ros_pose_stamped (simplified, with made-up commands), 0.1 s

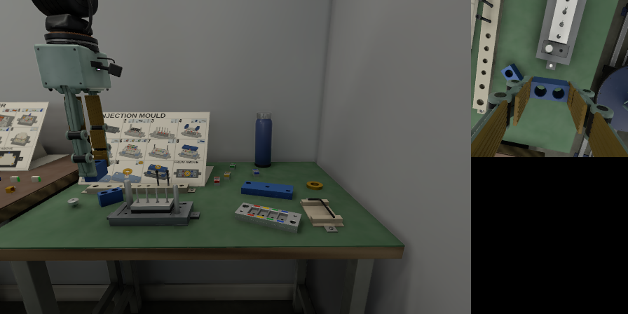R 619 -170 931, 0 1 -100, -100 -7 0, 57. Base. Camera 97 -494 1089, 96 -1 -28, -1 -100 -1
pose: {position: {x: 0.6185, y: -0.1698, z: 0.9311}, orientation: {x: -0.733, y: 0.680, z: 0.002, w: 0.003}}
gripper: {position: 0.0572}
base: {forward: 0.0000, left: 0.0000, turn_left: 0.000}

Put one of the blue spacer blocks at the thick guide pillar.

pose: {position: {x: 0.6189, y: -0.2140, z: 0.9331}, orientation: {x: -0.712, y: 0.702, z: -0.001, w: -0.001}}
gripper: {position: 0.0526}
